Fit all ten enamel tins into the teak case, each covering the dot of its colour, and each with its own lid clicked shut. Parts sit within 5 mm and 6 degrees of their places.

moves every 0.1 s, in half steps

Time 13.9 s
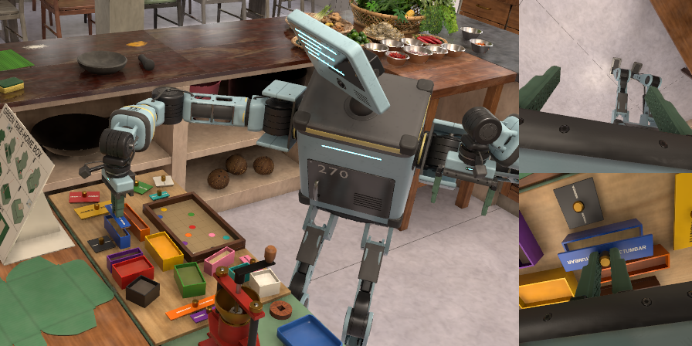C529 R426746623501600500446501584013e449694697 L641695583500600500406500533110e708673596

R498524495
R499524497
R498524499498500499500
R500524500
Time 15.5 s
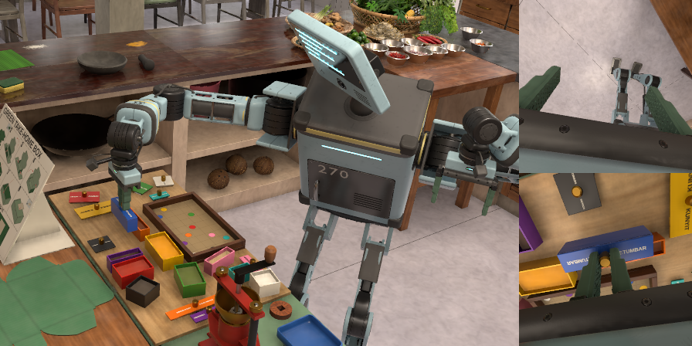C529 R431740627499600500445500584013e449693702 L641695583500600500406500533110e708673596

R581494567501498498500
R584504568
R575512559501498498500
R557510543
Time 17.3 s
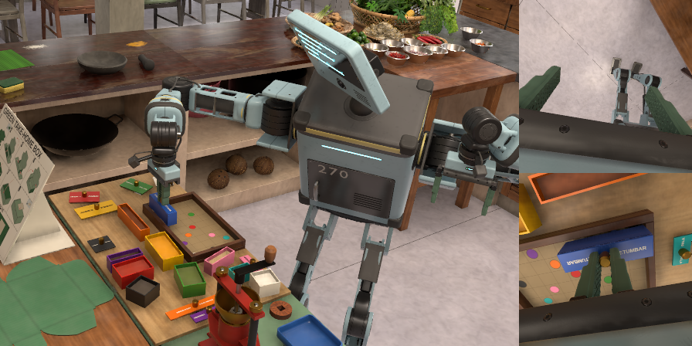C529 R454748646502600499444502583013e454695723 L641695583500600500406500533110e708673596

R497518501
R497512501
hold
hold
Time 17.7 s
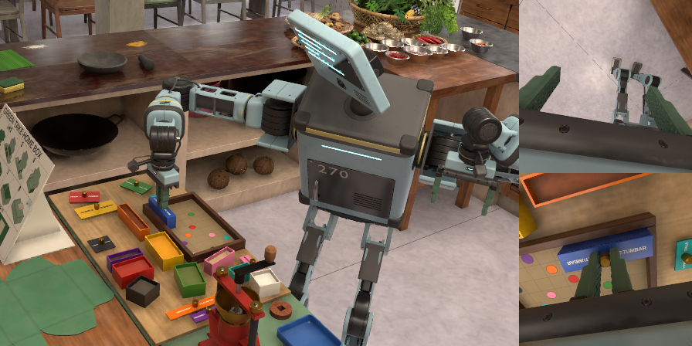C529 R454750646502600499444502583013e454695723 L641695583500600500406500533110e708673596

R500500500500500500517
hold
hold
hold
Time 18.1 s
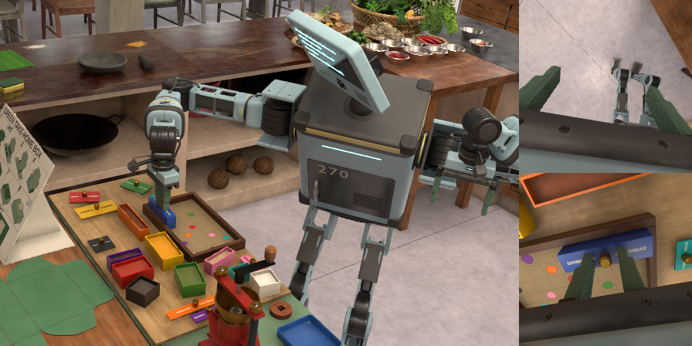C529 R453751646502600499444502583030e454695723 L641695583500600500406500533110e708673596

R500498500
R500482500
R498466499500498500500
R491464500499492502500
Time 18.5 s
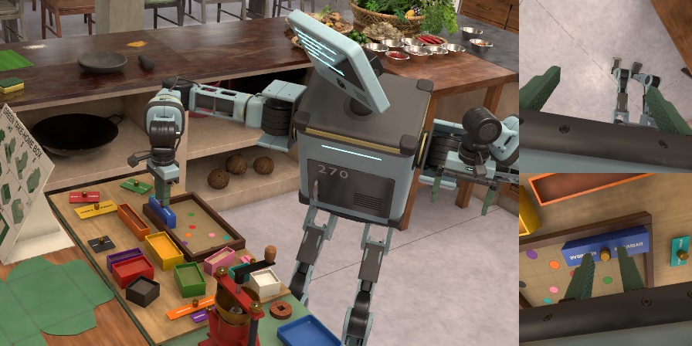C529 R453746646502600499443502582030e454695723 L641695583500600500406500533110e708673596

R481468502501484503500
R463482506502468501500
R447494507502452501500
R437500511502442501500
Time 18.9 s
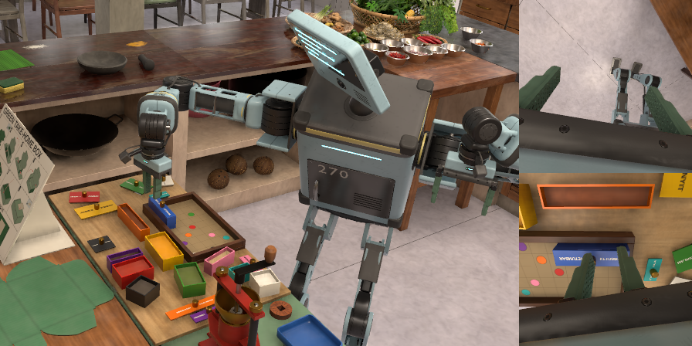C529 R446742647500600500426500567030e454694723 L641695583500600500406500533110e708673596

R432500511500436500500
R428500511500434500500
R429502509500432500500
R429502509500432500500
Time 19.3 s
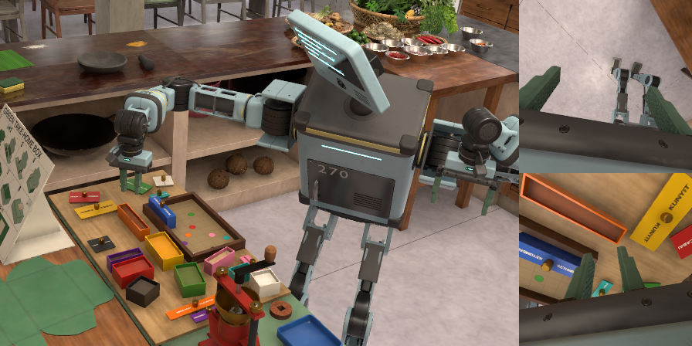C529 R430742649500600500403500523030e453694723 L641695583500600500406500533110e708673596

R429502509500434500500
R428512511500434500500
R430526510500434500500
R436534508502438501500
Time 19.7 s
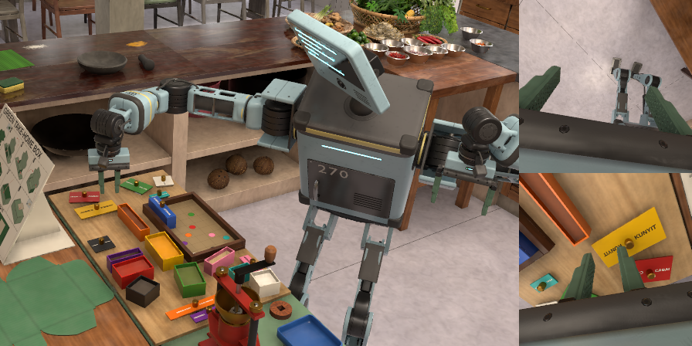C529 R413746652500600500405500468030e452694719 L641695583500600500406500533110e708673596

R442534509502442501500
R457520506500458500500
R473506505500474500500
R488500501
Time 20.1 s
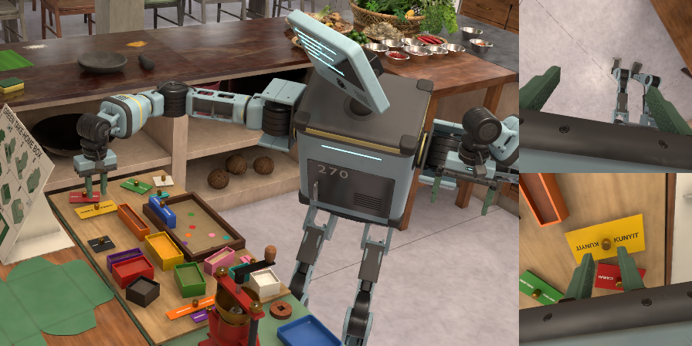C529 R405750653500600500417500444030e451695714 L641695583500600500406500533110e708673596

hold
hold
R499518502500500500500
R498538504
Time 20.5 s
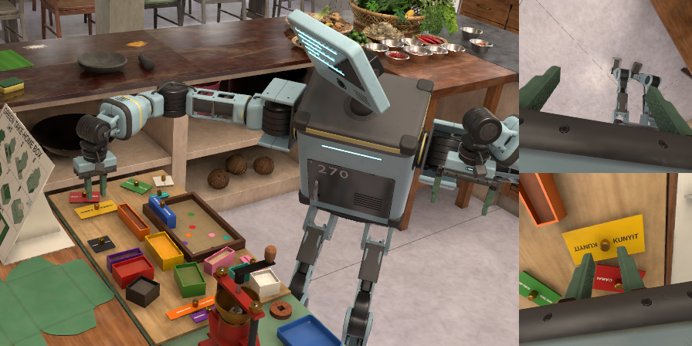C529 R404753653500600500417500443030e451695714 L641695583500600500406500533110e708673596

R499546502
R500542500500498500500
R500532500
R500518500
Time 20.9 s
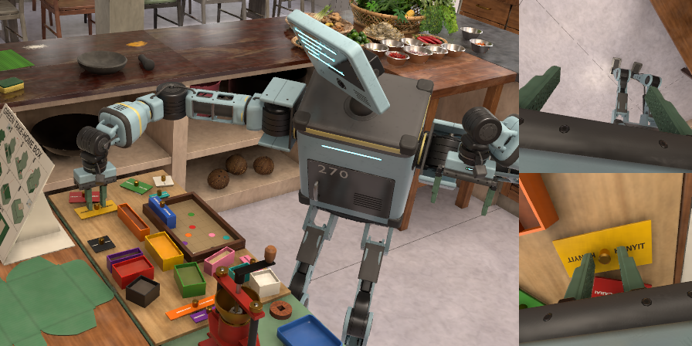C529 R404760653500600500418500443030e451697713 L641695583500600500406500533110e708673596

R500508500
hold
hold
R500500500500500500470
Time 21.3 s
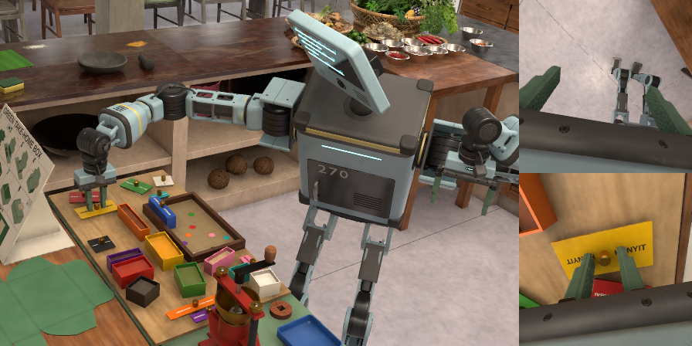C529 R404761653500600500418500443029e451697713 L641695583500600500406500533110e708673596

hold
hold
hold
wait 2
R500482500
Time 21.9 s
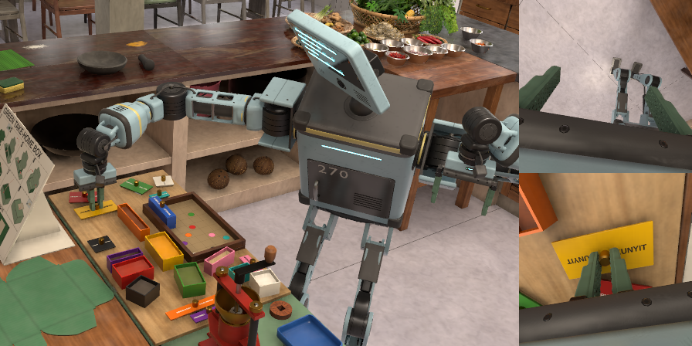C529 R404761653500600500418500443013e451697713 L641695583500600500406500533110e708673596

R501462498
R509442491500494500500
R523430480500484500500
R542442460500466500500
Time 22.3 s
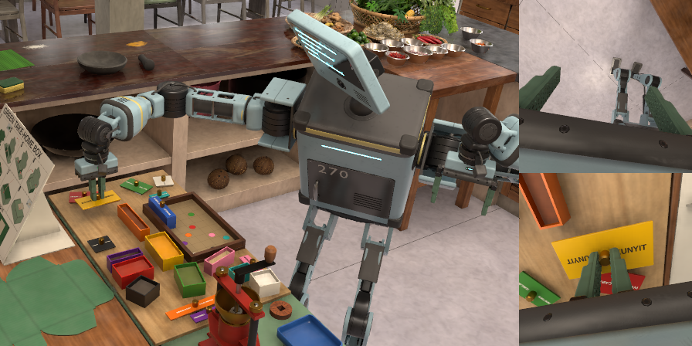C529 R406750651500600500421500438013e451695714 L641695583500600500406500533110e708673596

R559466444501452498500
R571486432501444498500
R578496427501438498500
R579500425499438497500
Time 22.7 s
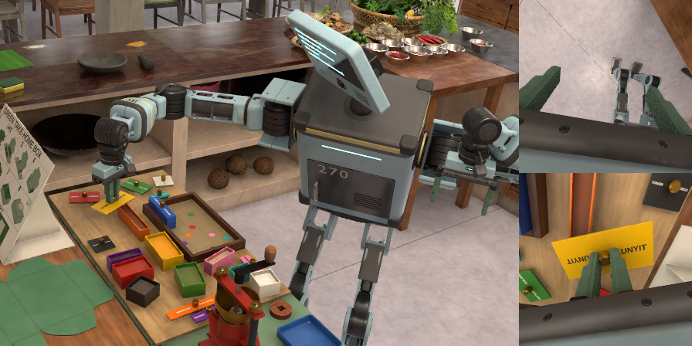C529 R419745639500600501448500415013e450696708 L641695583500600500406500533110e708673596

R580500423499436497500e494498457
R579502425500436500500
R579500425500436500500
R581502426499438497500
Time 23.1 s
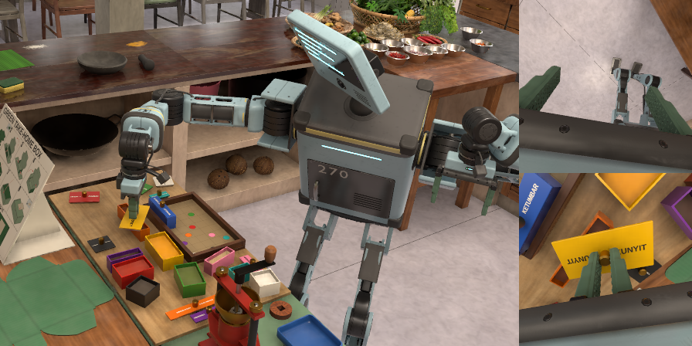C529 R439745621499600500501500400013e449696697 L641695583500600500406500533110e708673596

R578500427499438497500
R571500432500442500500
R565500441500450500500
R548500457501464498500
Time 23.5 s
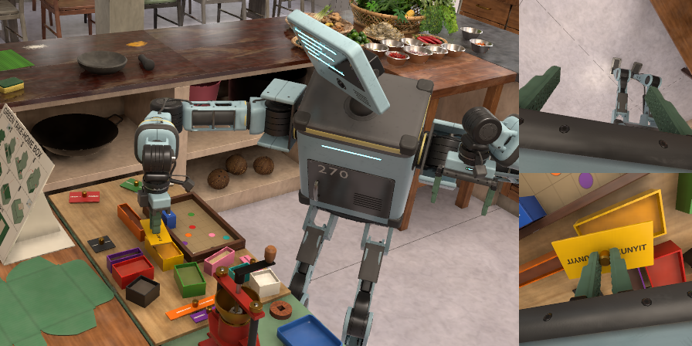C529 R455745606499600500543500410013e450697683 L641695583500600500406500533110e708673596

R528500474499478497500
R512500488498490499500
hold
hold
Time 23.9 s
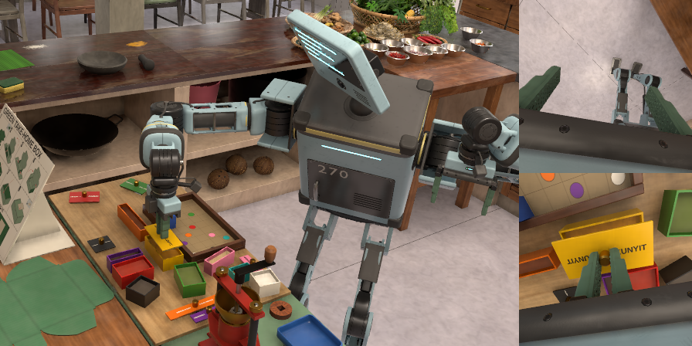C529 R459745602500600500553500415013e451697679 L641695583500600500406500533110e708673596

hold
R501512503500498500500
R503524504
R503526504
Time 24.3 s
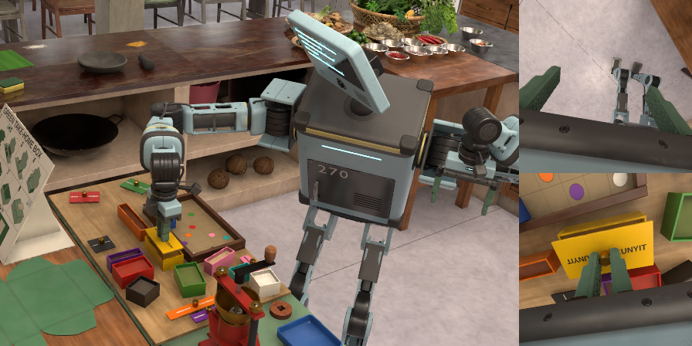C529 R459748603500600500553500415013e451698679 L641695583500600500406500533110e708673596

R501524503499500502500
R499524502
R500526500
R500528500e500500500
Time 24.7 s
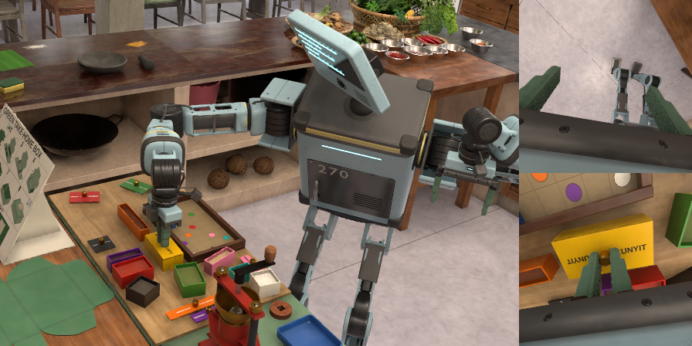C529 R459752603499600499553500415013e451700680 L641695583500600500406500533110e708673596

R500534500
R500534500
hold
hold
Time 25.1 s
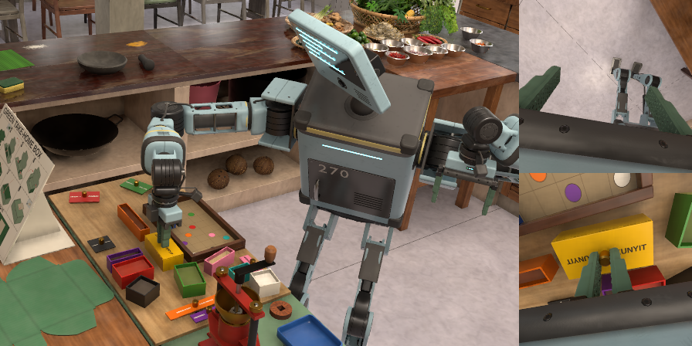C529 R459753603499600498553499415013e451699680 L641695583500600500406500533110e708673596

R500516500
R499496502
R501462507503506499500
R503424517503514499500
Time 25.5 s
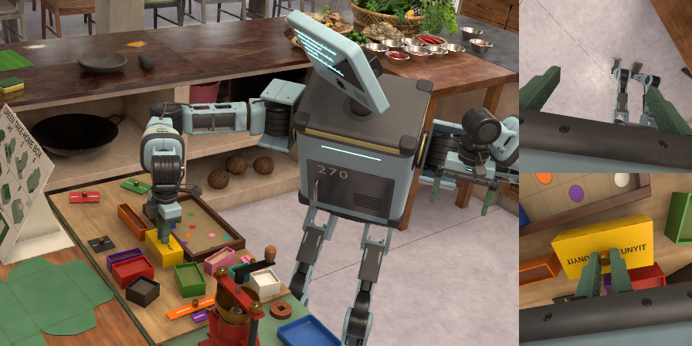C529 R459750604500600500552500414013e451698680 L640695582500600500406500533110e708673596

R503410539500528500500
R504418560500544500500
R505442576500556500500
R506468583500562500500
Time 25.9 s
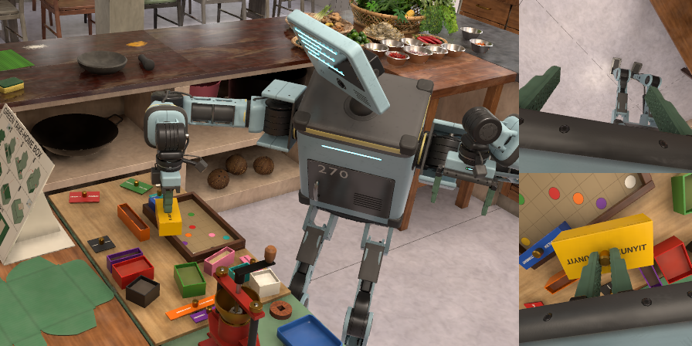C529 R461733618500600500518500402013e449694691 L641695583500600500406500533110e708673596

R507486590500566500500
R507494590500566500500
R507498590500566500500
R507498590500566500500
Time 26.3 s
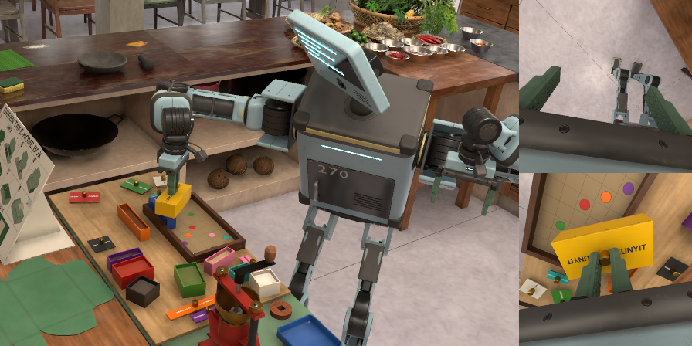C529 R462732638500600500468499405013e450693710 L641695583500600500406500533110e708673596

R508500589500566500500
R506500588500566500500
R507504581500560500500e529502581
R507510572500554500500e533508574
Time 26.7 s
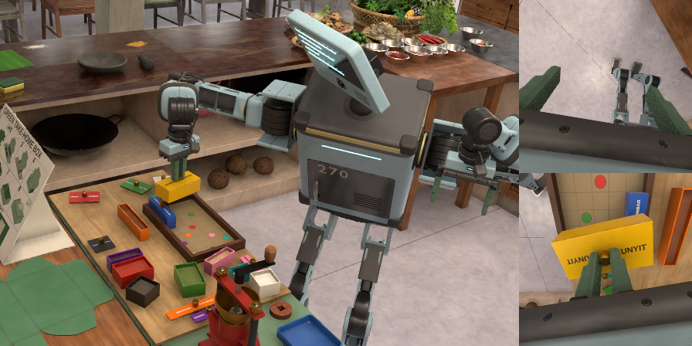C529 R464733657500600500428499431013e456693730 L641695583500600500406500533110e708673596

R503516553500540500500
R502518532500524500500
R502510514
R500502504
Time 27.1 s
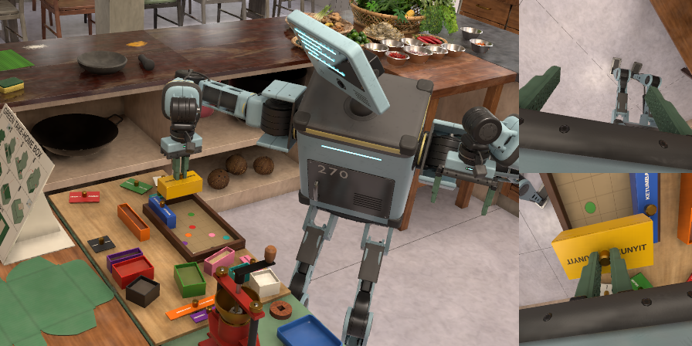C529 R464736663500600499418499443013e461694739 L641695583500600500406500533110e708673596

R500500500503500499500
hold
R500500500500500500500
R500498500
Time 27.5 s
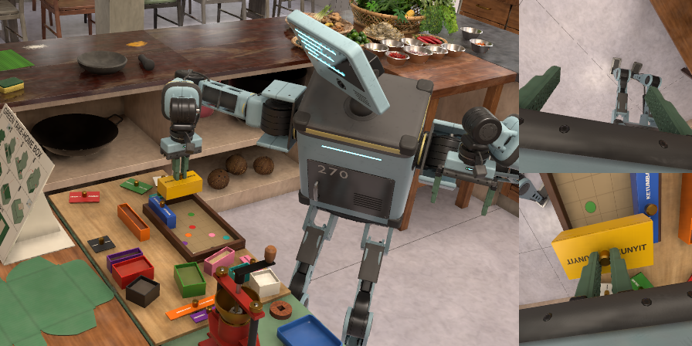C529 R464736663500600500418500443013e461694739 L641695583500600500406500533110e708673596

R500500500
R500506500
R500512500500498500500
R500516500
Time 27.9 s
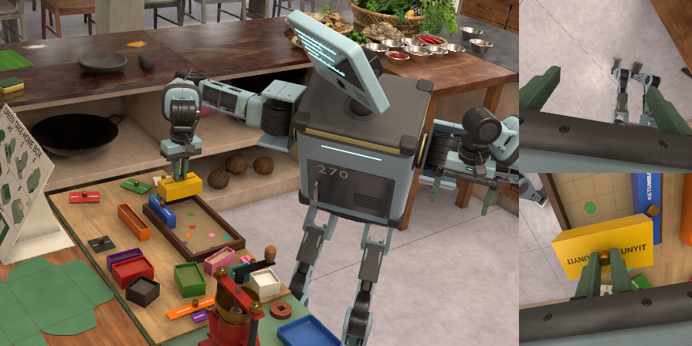C529 R464738663500600500418500443013e461694739 L641695583500600500406500533110e708673596

R500518500
R500522500
R502526501
R500534500
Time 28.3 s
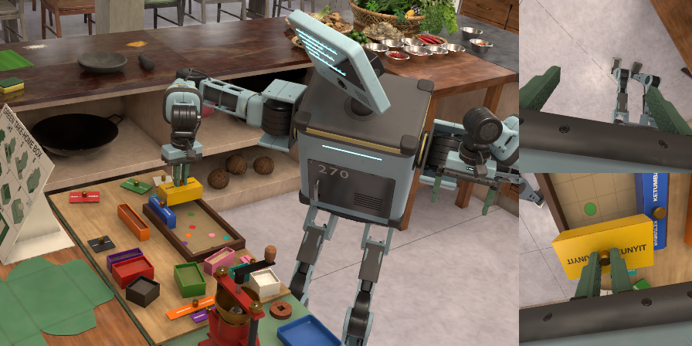C529 R464743663500600500418500443013e461693740 L641695583500600500406500533110e708673596

R498538499
R500532500
R501526503
R499518502
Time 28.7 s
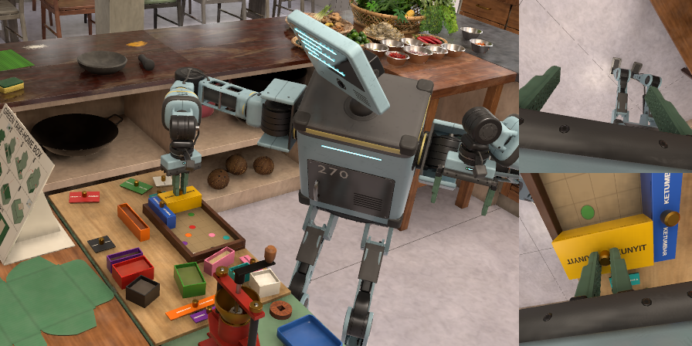C529 R464750663500600500418500443013e461693740 L641695583500600500406500533110e708673596

R499510502
R499504502
hold
R499500502
hold
R499502502502500501517
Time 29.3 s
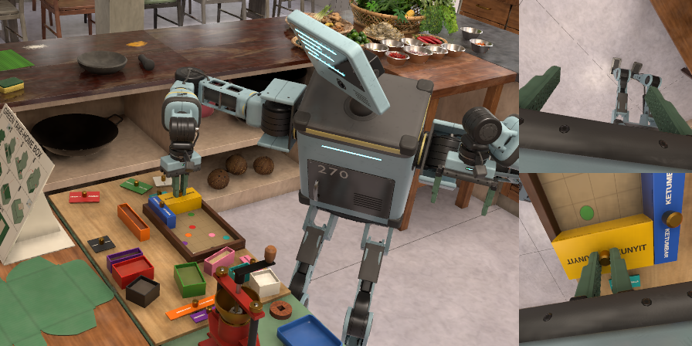C529 R464751663500600500418500443013e462693740 L641695583500600500406500533110e708673596

hold
hold
hold
R500498500
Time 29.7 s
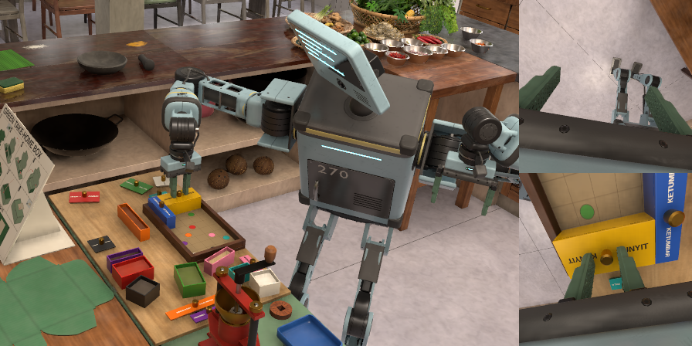C529 R464751663500600500418500443030e462693740 L641695583500600500406500533110e708673596

R500484500
R498466499e499508502
R493462505500506500500
R483468512500514500500
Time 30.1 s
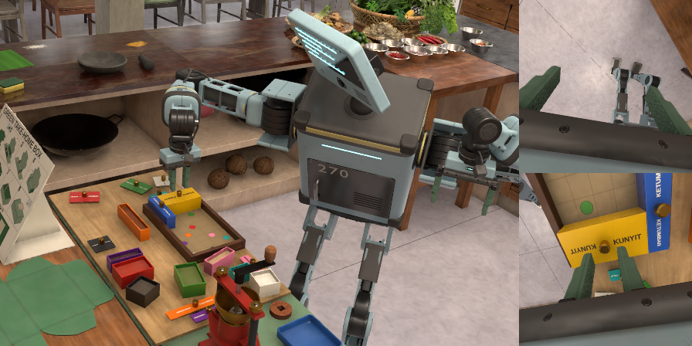C529 R463744664500600500416500445030e462694741 L641695583500600500406500533110e708673596

R464482527500532500500
R444492541500548500500
R431498555500560500500
R423502560499566502500e532500540
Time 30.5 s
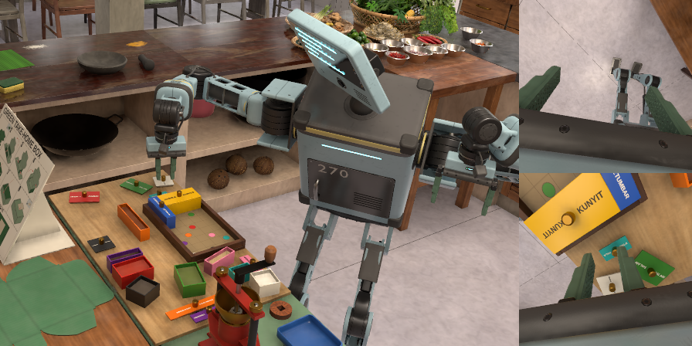C529 R452742672501600500403501474030e467693747 L641695583500600500406500533110e708673596

R421512561499568502500e528504534
R421520561501568503500e520506523
R424530559501564503500
R431536553502558501500
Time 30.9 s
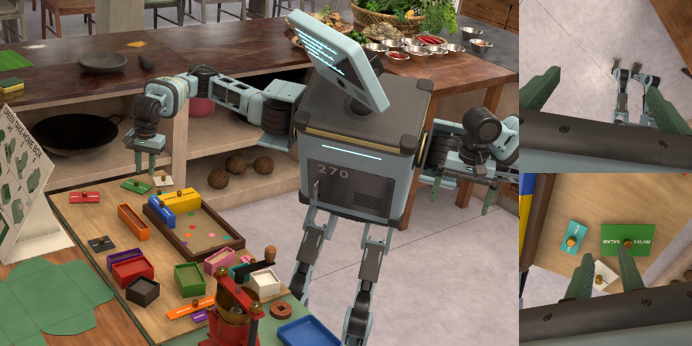C529 R433748687500600500405500530030e471694753 L641695583500600500406500533110e708673596

R449526540502544501500
R468510524499528502500
R486500511499512502500
hold
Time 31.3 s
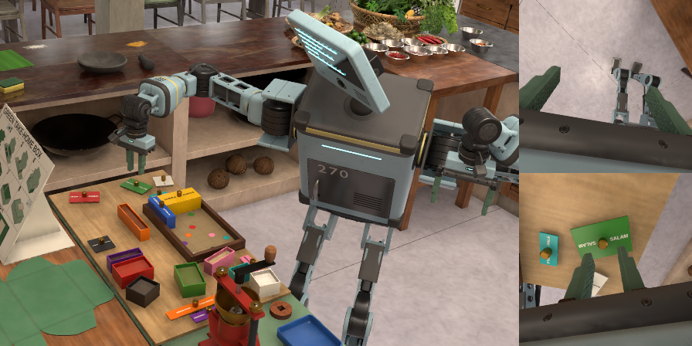C529 R427750691500600500412500547030e472693754 L641695583500600500406500533110e708673596

hold
R501500498500500500500
R500502500
R501518498
R504536497e500508500
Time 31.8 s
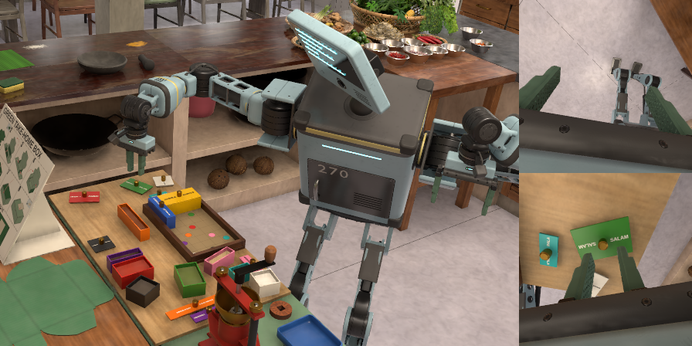C529 R427752691500600500412500548030e472693754 L641695583500600500406500533110e708673596

R504546497
R501544498500498500500
R500534500
R502520501
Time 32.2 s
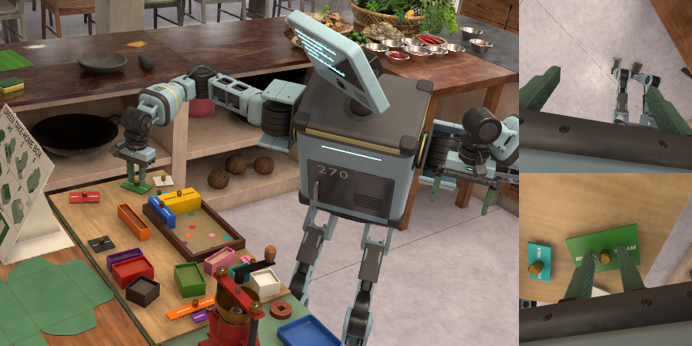C529 R427761691500600500412500547030e471694753 L641695583500600500406500533110e708673596

R500508500
R500502500
hold
R500500500500500500470
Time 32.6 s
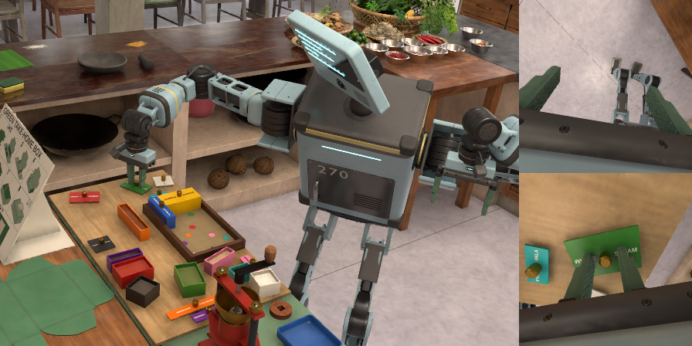C529 R427762691500600500412500547030e471694753 L641695583500600500406500533110e708673596

hold
hold
hold
hold
hold
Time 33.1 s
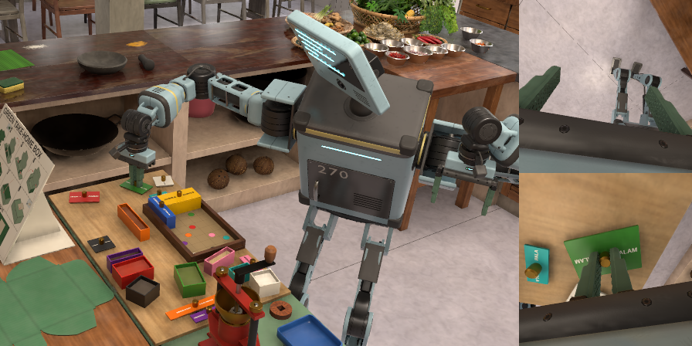C529 R427762691500600500412500547013e471694753 L641695583500600500406500533110e708673596

R503482495500502500500
R508462484500504500500
R519440462500506500500e491502491
R529424436500510500500e478504476
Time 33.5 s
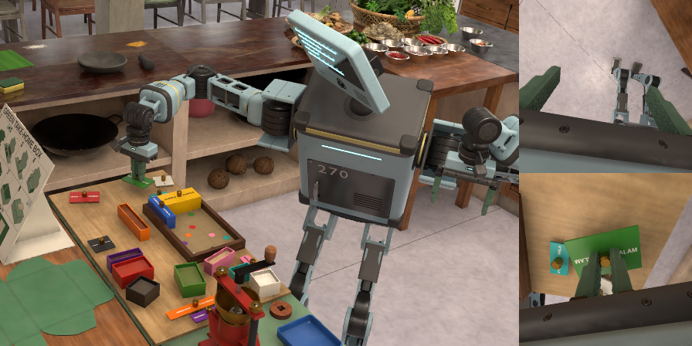C529 R430752685500600500413500550013e470694752 L641695583500600500406500533110e708673596

R538424414500514500500e464500455
R545434400500518500500e453502437
R549458392500520500500
R549484392500520500500
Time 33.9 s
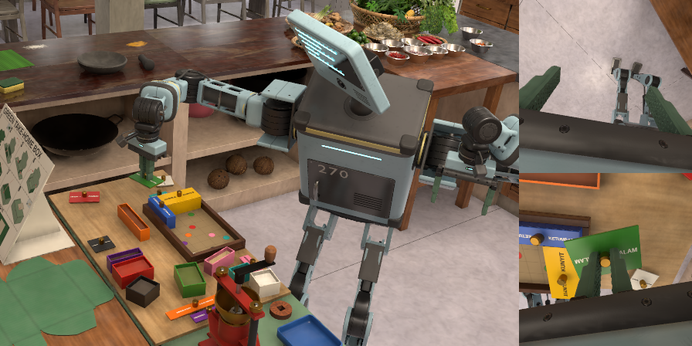C529 R440740663500600500421500561013e461694739 L641695583500600500406500533110e708673596

R548498394500518500500
R548502394500518500500
R548502394498520499500
R548502394497520501500
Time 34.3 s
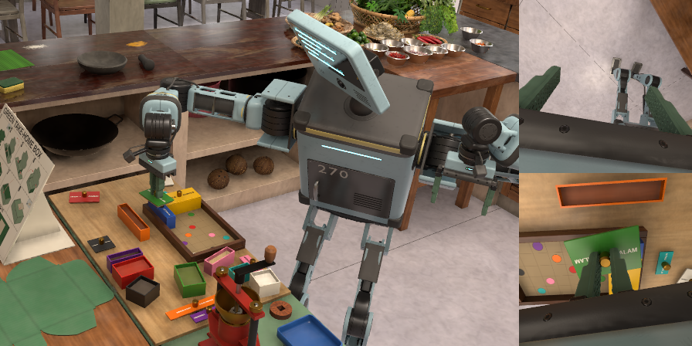C529 R451739640500600500431500572013e452694719 L641695583500600500406500533110e708673596

R549502395499518502500
R550500393500518500500
R548500394498518499500e495498388
R548502394498518499500e503494394
